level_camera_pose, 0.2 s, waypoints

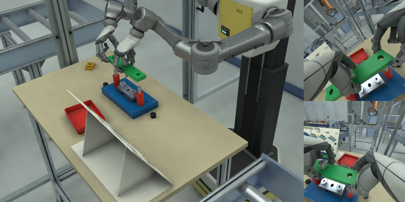R -228 802 1446, 32 85 -42, -80 0 -60, 42, tips 14 21 134, 25 79 135, 7 80 135, -11 46 61. L -160 804 1355, 0 100 0, 80 0 60, 42, tips 14 -21 134, 25 -79 135, 6 -79 135, -11 -46 61. Base. Camera 986, -3 59 81, 100 5 0
R443701611532585458420500440042t500500500i500500500m500500500r500500500 L460701589500600500580500560042t500500500i500500500m500500500r500500500 B500500500

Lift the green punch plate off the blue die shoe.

R443700612532585458420500440027t502532491i498483496m499485495 L460700589500600500580500560027t502469491i498516497m500516495r500499500
